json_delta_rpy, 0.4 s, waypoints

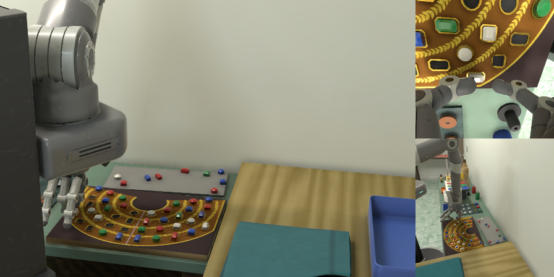R 263 311 42, -9 -7 -99, -80 -59 12, 22, tips 0 -24 158, 30 118 162, 0 21 161, -30 119 162. Base. Camera -590 -1088 892, 64 67 -37, 73 -68 2

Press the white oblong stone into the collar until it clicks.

{"arm": {"position": {"x": -9.2, "y": -6.9, "z": -10.6}, "rotation": {"roll": -0.5, "pitch": 0.7, "yaw": 0.0}, "thumb": {"thumb_x": 0.0, "thumb_y": 0.4, "thumb_z": -0.1}, "index": {"index_x": 0.0, "index_y": 5.6, "index_z": -4.0}, "middle": {"middle_x": 0.0, "middle_y": 0.6, "middle_z": 0.0}, "ring": {"ring_x": 0.0, "ring_y": 5.0, "ring_z": -4.0}}}
